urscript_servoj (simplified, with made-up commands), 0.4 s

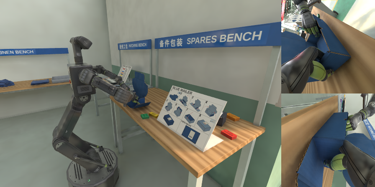R joints 57 59 -87 113 33 -19 -24, 490 -151 30, 73 1 -69, 1 100 3, 0, tips 15 41 125, 23 53 125, 7 52 125, -10 43 56, -22 42 50. L joints 82 45 -105 102 89 -30 -48, 487 96 37, 38 -1 -93, 6 100 1, 5, tips 15 -30 124, 22 -50 123, 5 -50 121, -11 -50 64, -22 -42 51. Torso joints 453. Base. Camera -119 -1263 543, 47 83 -31, 86 -50 -3
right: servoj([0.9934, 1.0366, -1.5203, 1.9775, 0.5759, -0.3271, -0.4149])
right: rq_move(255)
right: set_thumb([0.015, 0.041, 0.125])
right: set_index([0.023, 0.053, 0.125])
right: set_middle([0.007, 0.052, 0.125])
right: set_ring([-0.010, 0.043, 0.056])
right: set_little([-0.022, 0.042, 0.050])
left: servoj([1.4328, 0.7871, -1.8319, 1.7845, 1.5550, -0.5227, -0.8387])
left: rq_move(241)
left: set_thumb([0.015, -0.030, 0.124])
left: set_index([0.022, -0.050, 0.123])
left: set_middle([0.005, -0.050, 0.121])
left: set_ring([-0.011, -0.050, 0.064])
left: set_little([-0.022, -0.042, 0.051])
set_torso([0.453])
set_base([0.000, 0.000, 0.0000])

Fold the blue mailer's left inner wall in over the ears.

right: servoj([0.9682, 1.0423, -1.5105, 1.9659, 0.5454, -0.2972, -0.4168])
right: rq_move(254)
right: set_thumb([0.019, 0.073, 0.108])
right: set_index([0.022, 0.046, 0.122])
right: set_middle([0.005, 0.029, 0.108])
right: set_ring([-0.010, 0.042, 0.056])
right: set_little([-0.021, 0.041, 0.051])
left: servoj([1.3905, 0.7249, -1.7248, 1.5988, 1.9416, -0.7696, -1.0360])
left: rq_move(255)
left: set_thumb([0.017, -0.057, 0.114])
left: set_index([0.022, -0.051, 0.123])
left: set_middle([0.006, -0.050, 0.121])
left: set_ring([-0.011, -0.046, 0.061])
set_base([0.000, 0.000, -0.0001])
